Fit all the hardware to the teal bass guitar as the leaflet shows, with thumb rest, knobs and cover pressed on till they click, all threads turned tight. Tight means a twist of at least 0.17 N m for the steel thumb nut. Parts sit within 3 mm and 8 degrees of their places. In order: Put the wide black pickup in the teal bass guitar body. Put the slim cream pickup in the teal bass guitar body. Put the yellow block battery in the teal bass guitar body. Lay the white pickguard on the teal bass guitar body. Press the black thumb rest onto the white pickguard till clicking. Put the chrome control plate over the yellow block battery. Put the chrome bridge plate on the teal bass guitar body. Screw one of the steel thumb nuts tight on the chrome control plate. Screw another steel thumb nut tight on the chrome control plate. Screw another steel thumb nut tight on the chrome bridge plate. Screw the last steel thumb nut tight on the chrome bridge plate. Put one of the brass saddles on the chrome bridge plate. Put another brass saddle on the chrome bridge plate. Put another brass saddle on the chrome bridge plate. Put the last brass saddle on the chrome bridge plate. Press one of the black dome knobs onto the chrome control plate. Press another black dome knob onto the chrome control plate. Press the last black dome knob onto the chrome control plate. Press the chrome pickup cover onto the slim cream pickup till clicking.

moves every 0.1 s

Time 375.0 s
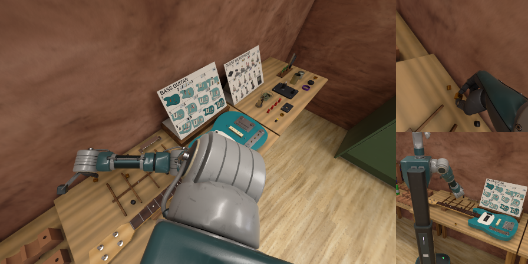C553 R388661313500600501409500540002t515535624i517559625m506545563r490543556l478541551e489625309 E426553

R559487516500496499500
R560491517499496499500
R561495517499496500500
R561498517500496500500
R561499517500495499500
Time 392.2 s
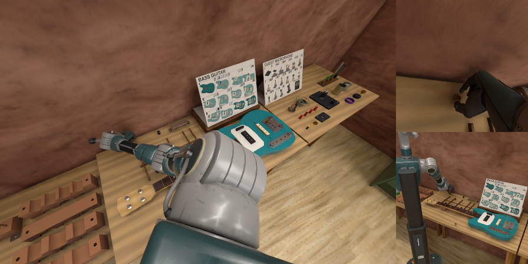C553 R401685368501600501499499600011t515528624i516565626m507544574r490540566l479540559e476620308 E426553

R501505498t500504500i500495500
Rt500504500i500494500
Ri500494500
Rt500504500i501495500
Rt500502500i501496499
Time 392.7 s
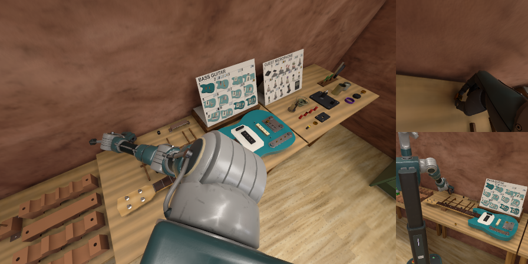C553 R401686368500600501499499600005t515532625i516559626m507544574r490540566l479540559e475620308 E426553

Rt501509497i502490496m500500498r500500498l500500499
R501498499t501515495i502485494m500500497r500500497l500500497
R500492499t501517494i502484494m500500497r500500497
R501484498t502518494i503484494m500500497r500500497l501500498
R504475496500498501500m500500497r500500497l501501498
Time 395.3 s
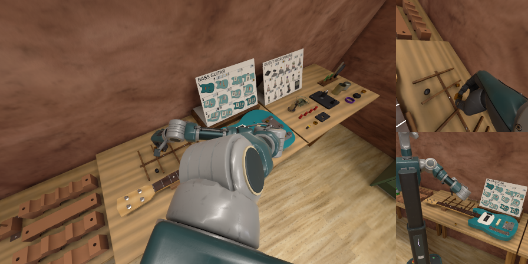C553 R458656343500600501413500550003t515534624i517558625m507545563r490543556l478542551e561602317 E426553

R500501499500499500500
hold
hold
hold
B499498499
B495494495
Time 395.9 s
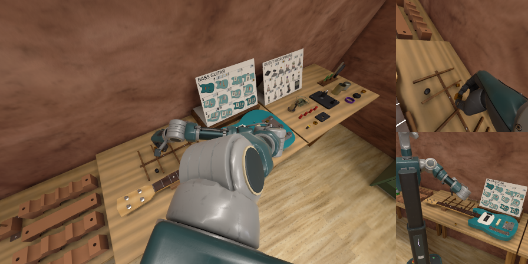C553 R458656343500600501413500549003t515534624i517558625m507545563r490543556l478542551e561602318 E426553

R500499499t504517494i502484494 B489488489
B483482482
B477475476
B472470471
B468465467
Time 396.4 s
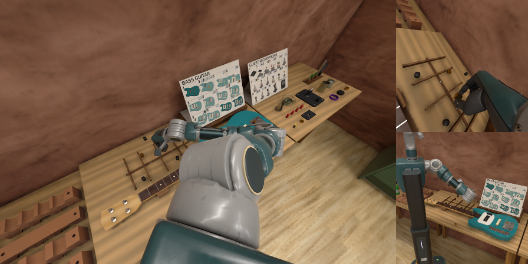C553 R458656343500600501413500549003t518534624i516558626m507545563r490543556l478542551e562602318 E426553

B465462463
Rt501516494 B461459460
B459457458
B457455456
B456454454
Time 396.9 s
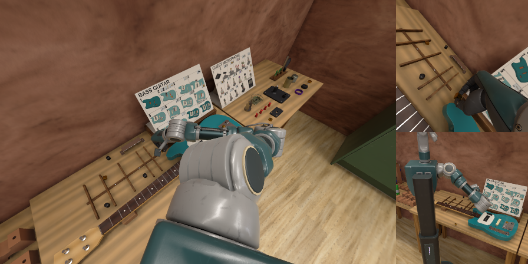C553 R458656343500600500413500549003t517534624i516558626m507545563r490543556l478542551e565602319 E426553

B455453454
B456454455
Rt500516495 B458455457
B460458459
B463461462
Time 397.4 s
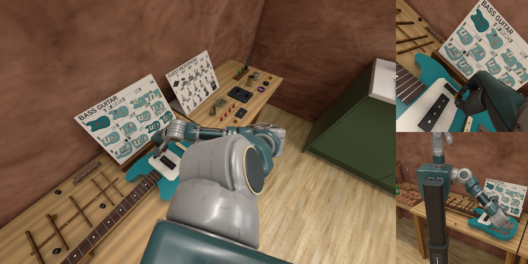C553 R457656343500600500413500549003t517534624i516558626m507545563r490543556l478542551e560602317 E426553

B467465465
B471469470
B476474475
B482480481
B487486486
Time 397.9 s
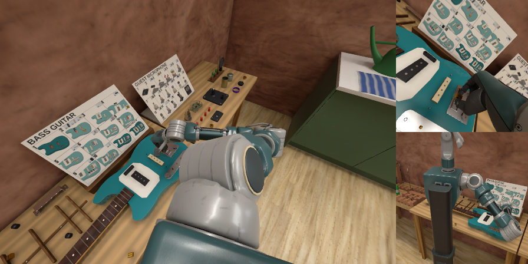C553 R457656342500600500413499549003t517534624i516558626m507545563r490543556l478542551e561602317 E426553

B493492492
hold
hold
R496509504
R496518508500500499500t500516494i503483493
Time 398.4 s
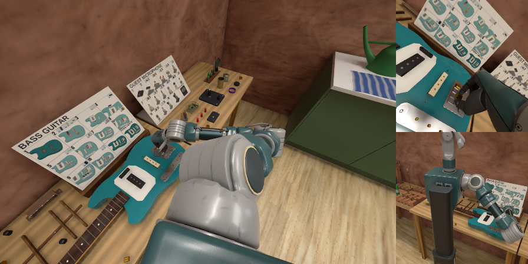C553 R457656343500600501413500549003t517534624i516558626m507545563r490543556l478542551e560603318 E426553

R497523507
R498522503
R500514499
R500504498
hold
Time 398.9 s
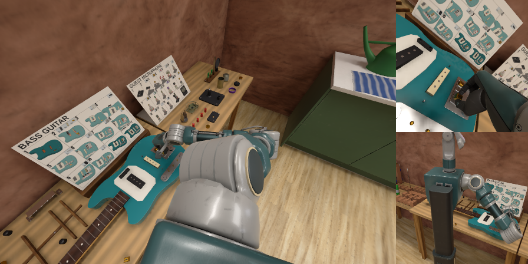C553 R456666346501600500413500549003t516533624i516557625m507545563r490543556l478542551e558606317 E426553

R500500499
hold
R501504500500499500500
R502508501499498501500
R502510500
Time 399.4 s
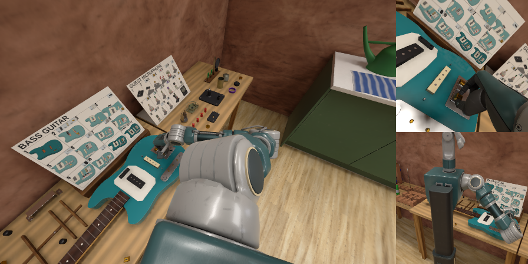C553 R457669346500600499412500548003t516533624i516557625m507545563r490543556l478542551e558605317 E426553

R501509499
R500506498
R499504498
hold
hold
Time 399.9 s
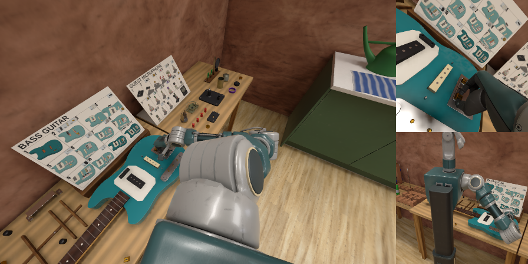C553 R457671346500600499412500547003t516533624i516558625m507545563r490543556l478542551e557606317 E426553

hold
hold
hold
R501499499
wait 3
Rt500508497i501491497
Rt500499500i500499500
Ri500501500
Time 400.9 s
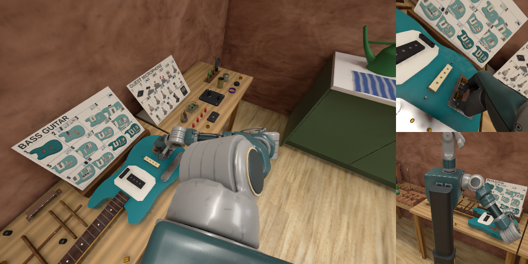C553 R457671346500600499412500547005t515532624i516559626m507545563r490543556l478542551e558606316 E426553

Rt500499500i500501500
Rt500498500i500502500
Rt500497500i500502500
Rt500496500i499504499
Rt500499500m500500501
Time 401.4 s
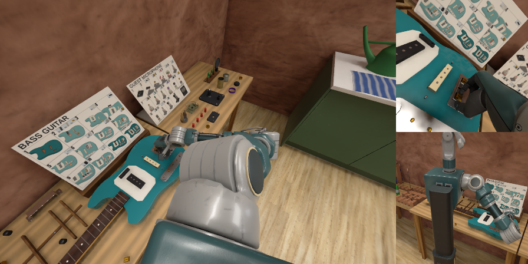C553 R457671346500600499412500547011t515528624i515563625m507545563r490543556l478542551e558606317 E426553

Ri499503500m500500502r500499502l500500503
Rm500499507r500498506l500499504
R499495499500499500500i500501500m500499504r500498504l501498506
R497487498500498500500t500499500m499499507r500499506l500498503
R488482494500492500500t500494500i500505500m499500505r500499505l500499502
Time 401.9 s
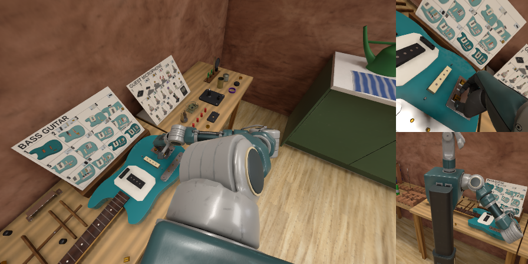C553 R456668345500600499411500545011t515528624i515566625m506543570r490541562l478540556e558605318 E426553

R475484488500483500500m500500505l500500502
R465488483500476500500m500500502
R462491481500474500500m500500502r500500501
R463493480500473500500
R466494478500473500500l500499501
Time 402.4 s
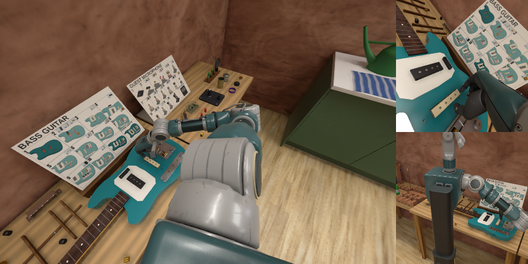C553 R439663336501600500400501502019t515523624i515570626m506543574r490540566l478540558e544595336 E426553

R469495478500473501500
R471496478499473501500l501499501
R472497477499473500500
R473497476500473500500
R475497475500473501500
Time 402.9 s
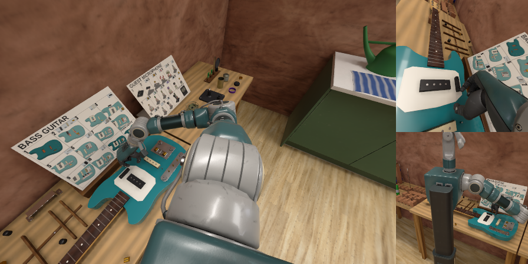C553 R425662326502600500409501458019t515523624i515570626m506543574r490540566l479539559e525597341 E426553

R478497475500473501500
R480498475500472500500
R481498474500472500500
R483498474500473501500
R486498474500473501500
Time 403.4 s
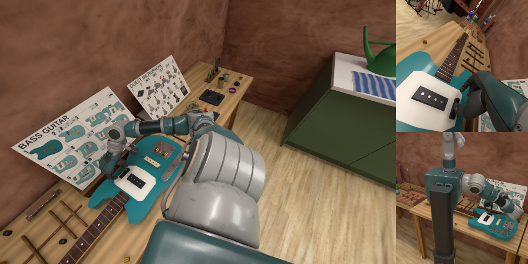C553 R414661312501600500445500416019t515523624i515570626m506543574r490540566l479539559e506604337 E426553

R489499474500473500500
R490499474500473500500
R492499473500473500500
R494499472500473500500
R496500472500473500500
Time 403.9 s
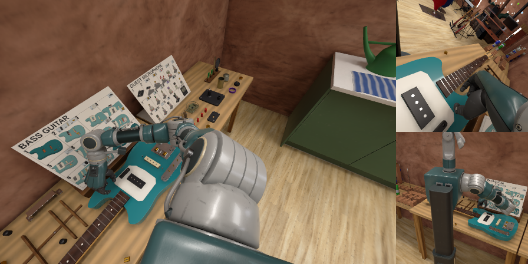C553 R409661298501600500493500400019t515523624i515570626m506543574r490540566l479539559e488607331 E426553

R497500472500473500500
R499500472500473500500
R501500471500473500500
R504501471500474500500
R505501471500474500500
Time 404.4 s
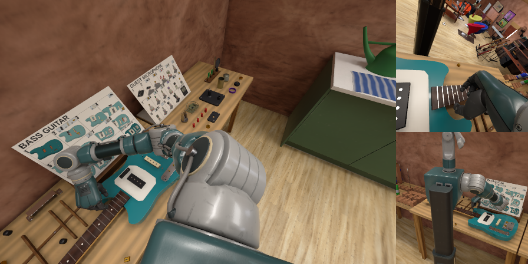C553 R409661285501600500537499407019t515523624i515570626m506543574r490540566l479539559e473608323 E426553

R507502470500473500500
R508502469500473500500
R511504469500473500500
R512504469500473500500
R514505469500474500500e482494487
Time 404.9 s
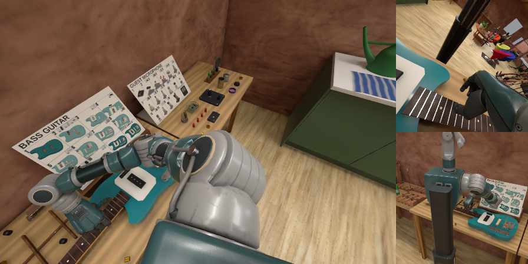C553 R414664268501600500581499441019t515523624i515570626m506543574r490540566l479539559e464608313 E426553

R515506468500474500500e479488491
R517507469500473500500e480490488
R519509467500473500500e482493484
R521511466500473500500e484496481
R523513466500473500500e486500477
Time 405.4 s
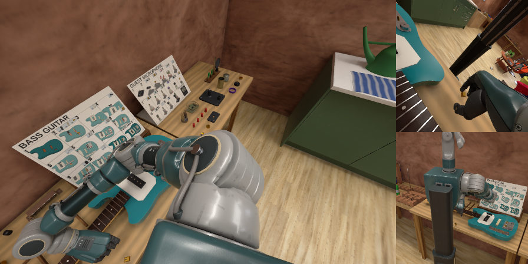C553 R424668251501600501599499487019t515523624i515570626m506543574r490540566l479539559e454604306 E426553

R525516467500474500500e487499476
R525521468500475500500e489501473
R521523474500480500500
R514523484499488500500
R506516493499495500500
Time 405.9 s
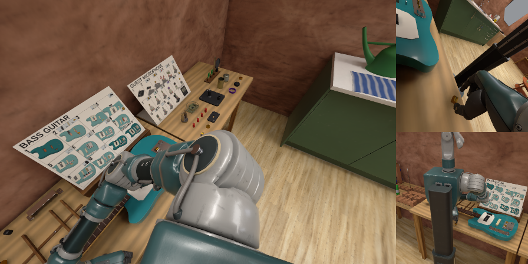C553 R434679240501600500598499521019t515523624i515570626m506543574r490540566l479539559e450607294 E426553

R502508498
R501501499
hold
hold
R501507499
R502514499501499500500t500502501i500497500
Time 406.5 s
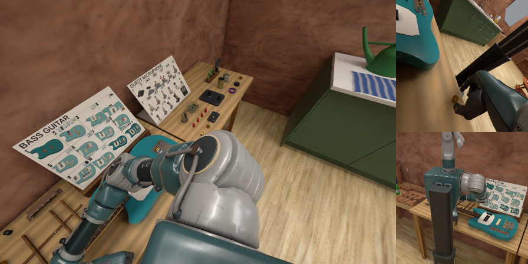C553 R434682239501600500597499522019t515523624i515570626m506543574r490540566l479539559e450608292 E426553

R502515498t500507500i501491500
R501511498t500512500i501488500
R501506499t500503499i500497499
Rt500507499i500493498m500500499r500500499l500500499
Rt501513496i502488495m500500497r500500497l500500497
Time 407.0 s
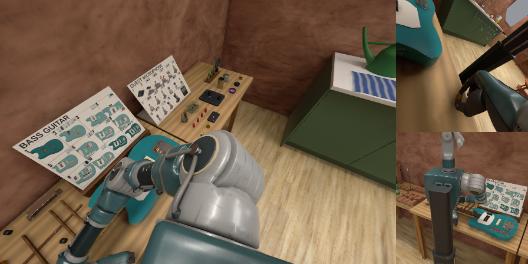C553 R435687239501600501597499523007t515530624i516561625m506544574r490540566l479539559e451609290 E426553

Rt502517495i503484495l501500497
Rm500500497r500500497
Rm500500497r500500497l501501498
R500498499m500500497l500500498
R500492499m500500497r500500497l500500498
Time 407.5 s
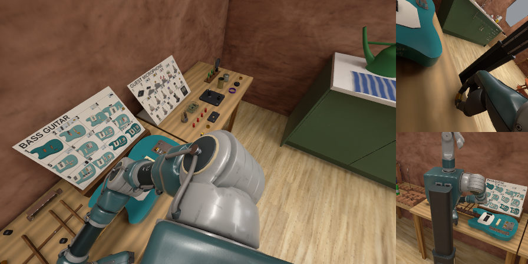C553 R435687239501600501597499523004t515532624i517560625m506544569r490540561l479540555e451609290 E426553

R500485500m500500497r500500497l500500498
R498478506500504500500
R495473514500509500500m500500497r500501498l500501498
R491472528500516500500
R488474540500522500500m500500497r499501498
